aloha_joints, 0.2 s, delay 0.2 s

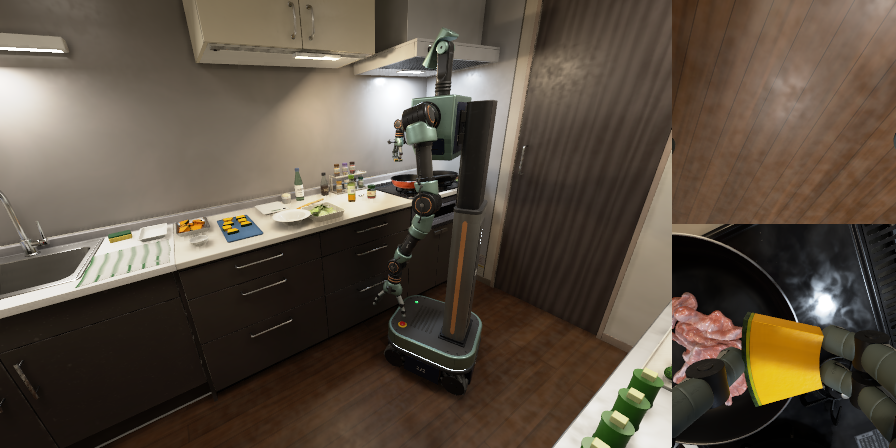R joints 28 56 83 55 -110 38, 485 -564 1078, 6 1 -100, 72 -70 3, 42, tips 0 -31 145, 12 29 147, -12 29 147. L joints -17 6 43 0 -20 0, 139 314 505, 10 10 -99, -99 4 -9, 126, tips 0 75 145, 12 -74 147, -12 -74 147. Torso joints 796. Base. Camera -305 1304 1359, 55 -75 -36, -82 -57 -6
[-0.296, 0.099, 0.744, -0.007, -0.352, 0.008, 1.00, 0.000, 0.075, 0.145, 0.012, -0.074, 0.147, -0.012, -0.074, 0.147, 0.487, 0.985, 1.446, 0.955, -1.928, 0.666, 0.34, 0.000, -0.031, 0.145, 0.012, 0.029, 0.147, -0.012, 0.029, 0.147, 0.796, 0.000, 0.000, 0.000]

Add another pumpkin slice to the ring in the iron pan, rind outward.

[-0.290, 0.101, 0.736, 0.005, -0.350, -0.002, 1.00, 0.000, 0.075, 0.145, 0.012, -0.074, 0.147, -0.012, -0.074, 0.147, 0.493, 0.978, 1.448, 0.944, -1.935, 0.666, 0.22, 0.000, -0.024, 0.144, 0.012, 0.025, 0.146, -0.012, 0.024, 0.146, 0.796, -0.050, -0.055, -0.128]
